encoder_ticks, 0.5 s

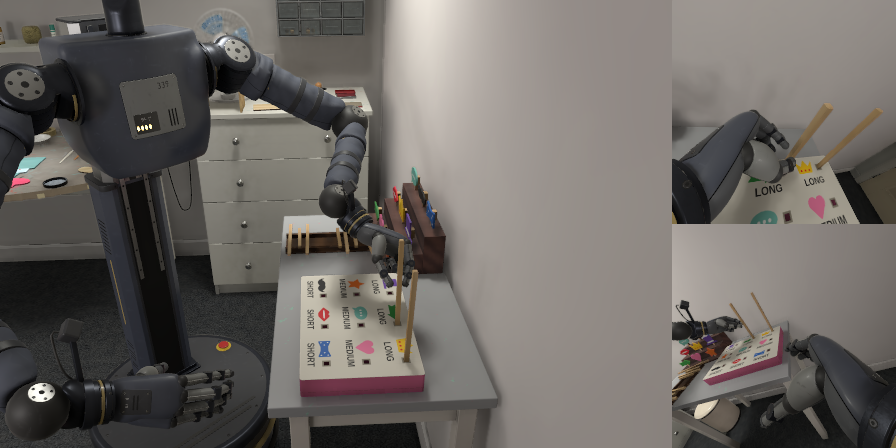R joints 42 45 -55 59 141 -65 -33, 545 -212 125, -39 80 -46, 88 47 8, 96, tips 15 -12 123, 21 106 124, 4 106 125, -13 107 122, -28 104 102. L joints 43 50 -74 105 -9 -56 155, 611 207 132, 64 -51 -58, -62 -79 2, 6, tips 16 -32 124, 16 -62 126, 6 -43 72, -10 -41 64, -22 -39 58. Torso joints 676. Base. Camera 1164 -497 719, -64 62 -46, 70 71 -1
2521,2555,1426,2716,3647,1311,1670,96,15,-12,123,21,106,124,4,106,125,-13,107,122,-28,104,102,2539,2617,1200,3241,1949,1405,3813,6,16,-32,124,16,-62,126,6,-43,72,-10,-41,64,-22,-39,58,676,0,0,2048

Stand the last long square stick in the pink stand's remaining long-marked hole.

2521,2555,1426,2716,3647,1311,1670,96,15,-12,123,21,106,124,4,106,125,-13,107,122,-28,104,102,2583,2736,1188,3403,2114,1266,3673,0,15,-34,124,16,-58,125,6,-43,74,-10,-41,65,-21,-39,59,676,0,0,2048
